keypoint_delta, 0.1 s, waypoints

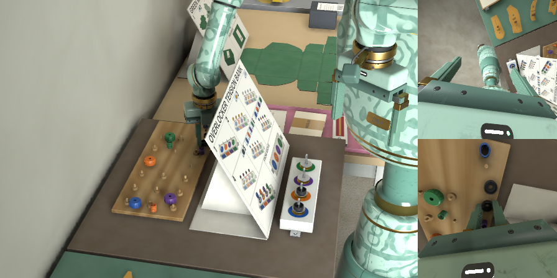R -16 1055 1684, 1 100 0, 98 -1 18, 24. L 264 612 1025, 0 100 0, -66 0 75, 110. Base. Camera 1080, 0 53 85, 100 1 0

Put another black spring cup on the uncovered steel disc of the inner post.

R499477499508501501491501498 L500500500 B500500501
